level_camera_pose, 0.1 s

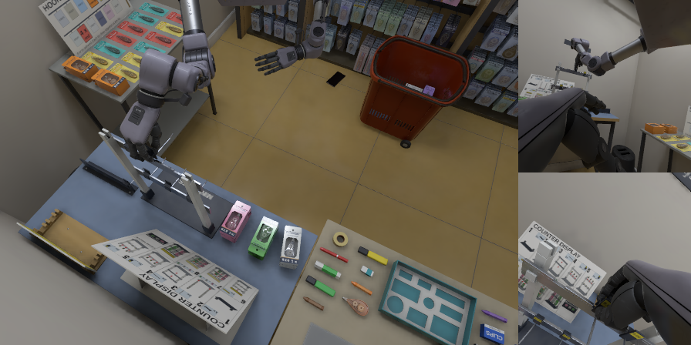R -288 693 435, -6 99 -14, -50 -15 -85, 8, tips 15 35 124, 21 57 126, 5 58 125, -12 42 56, -28 40 51. L 13 930 1055, -88 46 14, 39 50 78, 96, tips 15 12 123, 26 -105 124, 5 -106 125, -16 -106 122, -40 -102 103. Base. Camera 1072, -1 88 48, 100 1 0
R428673359494599486450485415008t500500500i500500500m500500500r500500500l500500500 L503733514412546514539550578096t500500500i500500500m500500500r500500500l500500500 B500500500

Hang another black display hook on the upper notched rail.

R428674359493599484450483415000t502517494i499489496m500492496
